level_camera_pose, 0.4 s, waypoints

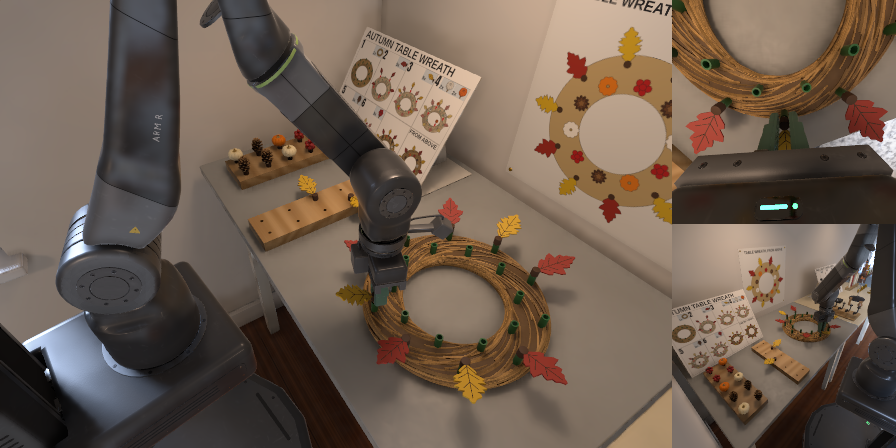R 54 547 423, 0 100 1, 17 1 -98, 13. Base. Camera 618, -2 67 74, 100 3 0
R513637356500600501517501402013 B500500500

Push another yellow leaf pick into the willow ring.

R513639356500600501516501401028
